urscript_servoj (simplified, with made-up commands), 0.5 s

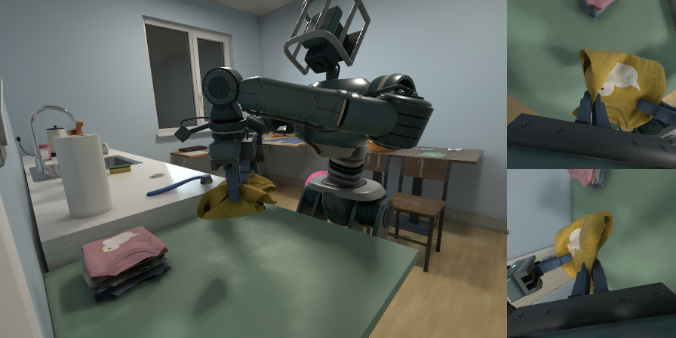R joints 56 22 -63 121 33 -73 -51, 458 60 1015, 58 56 -59, -42 -41 -81, 7. L joints 85 27 -71 74 -91 104 1, 534 139 1021, -10 -10 -99, -71 -69 14, 5. Torso joints 398. Base. Camera 786 545 1182, -58 -78 -23, -80 60 -5
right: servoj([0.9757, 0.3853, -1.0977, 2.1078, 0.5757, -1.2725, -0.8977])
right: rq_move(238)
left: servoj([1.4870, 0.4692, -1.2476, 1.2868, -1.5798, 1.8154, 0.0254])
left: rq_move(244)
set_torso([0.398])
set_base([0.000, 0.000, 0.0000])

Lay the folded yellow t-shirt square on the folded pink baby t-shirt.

right: servoj([0.9751, 0.3861, -1.0969, 2.1073, 0.5768, -1.2716, -0.8973])
right: rq_move(240)
left: servoj([1.4874, 0.4678, -1.2484, 1.2847, -1.5809, 1.8154, 0.0226])
left: rq_move(255)
set_base([0.011, -0.015, -0.0201])
